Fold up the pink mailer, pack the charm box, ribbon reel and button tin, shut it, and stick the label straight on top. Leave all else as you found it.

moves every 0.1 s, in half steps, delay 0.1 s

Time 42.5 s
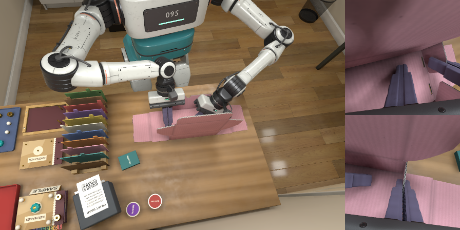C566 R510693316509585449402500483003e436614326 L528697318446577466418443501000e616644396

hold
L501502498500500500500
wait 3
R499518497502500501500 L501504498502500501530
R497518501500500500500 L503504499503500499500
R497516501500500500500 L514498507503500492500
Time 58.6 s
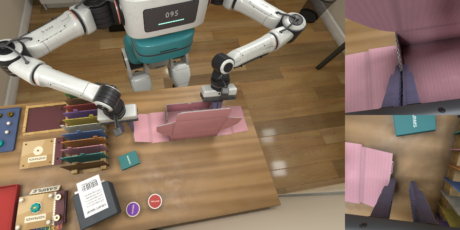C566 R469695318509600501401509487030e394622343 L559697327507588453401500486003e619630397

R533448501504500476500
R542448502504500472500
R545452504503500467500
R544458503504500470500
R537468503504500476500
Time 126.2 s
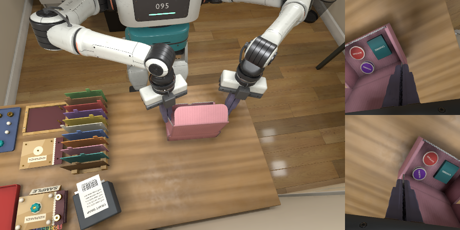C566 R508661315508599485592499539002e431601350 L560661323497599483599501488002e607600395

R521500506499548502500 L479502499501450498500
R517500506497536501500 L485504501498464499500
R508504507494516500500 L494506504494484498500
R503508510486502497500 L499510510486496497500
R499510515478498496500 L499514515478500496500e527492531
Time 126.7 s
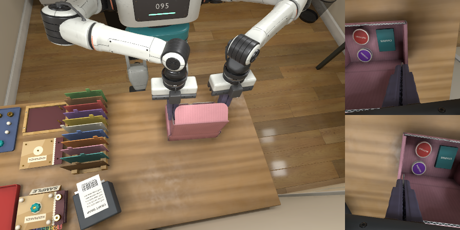C566 R512662317502598480600500509002e439597351 L556662324505598480598500520002e602596393

R497514520472498496500 L499518521472502496500e533492539
R496518522465498496500 L498520523466502494500
R496522524462498495500 L498524525462502493500
R494526521462500495500 L498526523462502493500
R495526519464500493500 L497526520466500494500
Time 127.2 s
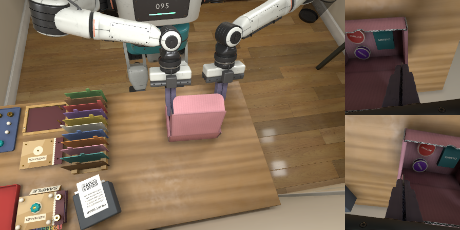C566 R511667323506586449599499511002e433592354 L555667330508586449598502519002e611596403

R496524516468500495500 L499522515470500494500
R498520512478500496500 L499518510479500494500
R500514506488500498500 L500514506488500498500
R501510504496500499500 L499508504496500499500
hold
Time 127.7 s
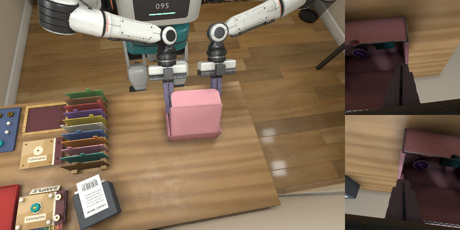C566 R510671326509571431599499512002e438591354 L555672333511571431598503518002e614600404

hold
L500502500503500499540
L500502500503500499540
L500502500502500501540
L498502499502500501540
L501500498503500499536
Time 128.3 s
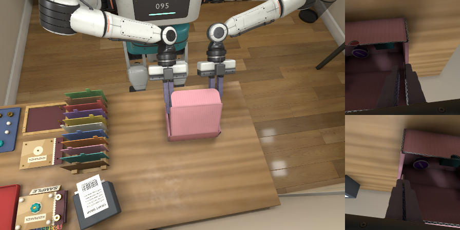C566 R510671326509571430599498512002e438591354 L555672333511571431598503518024e615600404

hold
L501500503503500499500
L501502526517506500500
L504498553532514499500e516480540
L503482569544524495500
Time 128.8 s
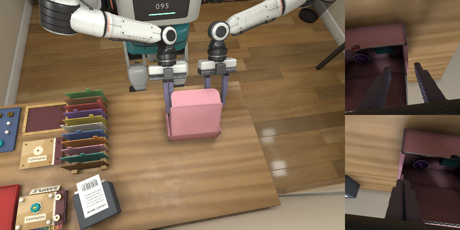C566 R510671326509571430599498512002e439591354 L555672337509578438599500515050e615599405

L500462572552534491500
L495442560550544486500
L496430541541552485500
L495430515533558486500
L492438493528562487500
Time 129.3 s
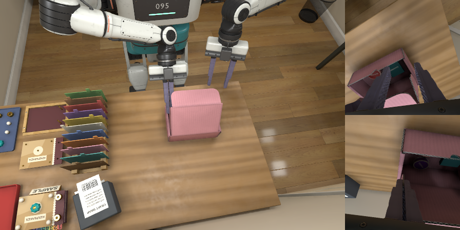C566 R510671326509571430599498512002e439591354 L555658352502596472596490474050e616592413

L489448477523564489500
L486456467522566493500e461488454
L481468459521566495500
L472480454522564497500
L465496449525564502500
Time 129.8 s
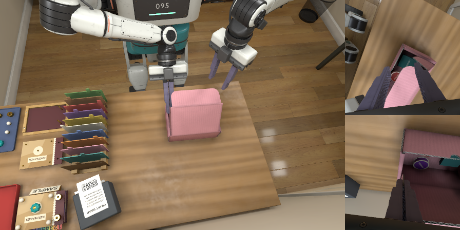C566 R510671326509571430599499512002e439591354 L550646344499600493563496422050e606589402

L460506445528562506500
L458514445526558505500
L457518448523552506500
L465530466514534503500
L476542485
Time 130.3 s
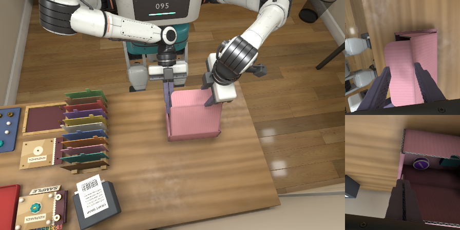C566 R510671326510571430599498512002e439591354 L539649331497598520514520403050e583596381

L489544496498502499500
L498538499
R500504500503500499500 L501522496
L501516496
hold
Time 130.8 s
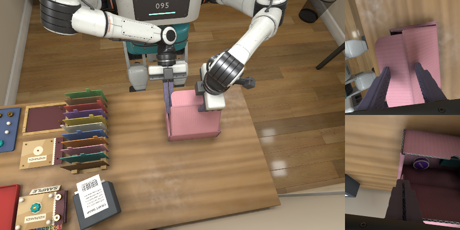C566 R510672326510570429599499512002e439591354 L537656330498598521511521403052e580600377

hold
R500502500507500498520 L501508496
L501504498500500500500
hold
R502498501 L498504499
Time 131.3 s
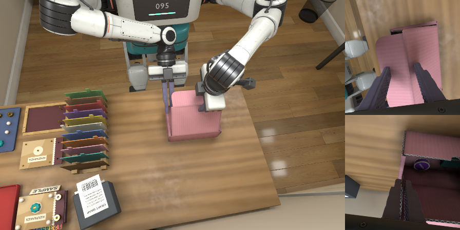C566 R510672326510571430599499513019e439591354 L537656330498597522511522403050e580600377

R500484511
R496470524
R491464531507500498500
R483466530518498498500
R461476514527496497500
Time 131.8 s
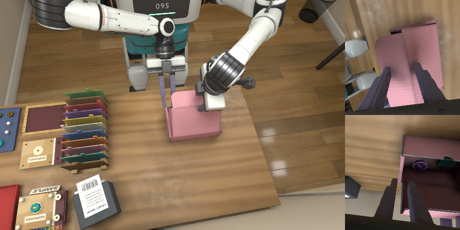C566 R509666332511574434599497513022e436589356 L537656330498598522511522403050e580600377

R443494499533496497500e393514508
R453526488537494496500e413534501
R479548482540494495500e442548490
R503560480540494495500
R518558481536494496500
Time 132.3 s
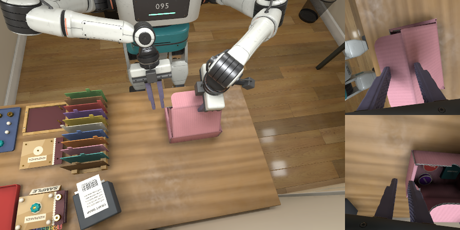C566 R499671330517591462598488515022e415595356 L537656330498598521511521403050e580600377

R522546485529496497500
R522534491520496497500
R514524497511498498500
R504520499
R500524500
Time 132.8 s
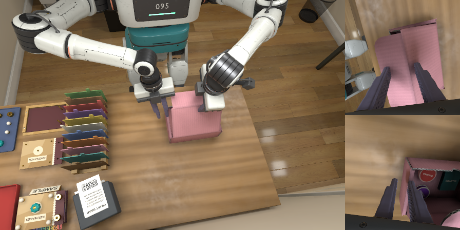C566 R504681327520596482597483516022e417605351 L537656330498598521511521403050e580600377

R499532502
R497534501
hold
R497534501
hold
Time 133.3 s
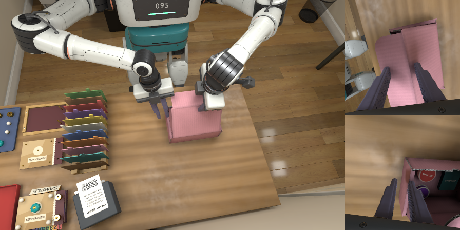C566 R504682327522596481597480516022e416606351 L537656331498598521511521403050e580600377

L501504498498500499500
L503514497488496498500e524488515
L505528498475492498500
L506536496472492496500
L505542493472494496500
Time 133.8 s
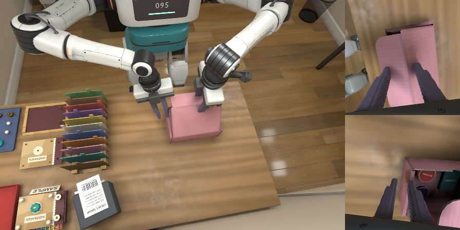C566 R504682327523596481597480516022e416606351 L537659331499600508515508401050e586598381

L503546491476498496500
L503546492480500497500
L503546497476500496500
L502544501470500494500
L502538505468500495500
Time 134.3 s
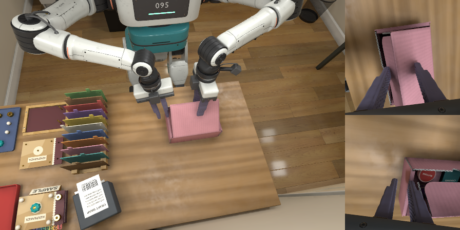C566 R504682327523596481597480516022e416606351 L537670331503599483517483403051e595598386

L502532507468500495500
L501526509469500493500e508488513
L499520508472500494500e501486509
L501514504486500497500
hold
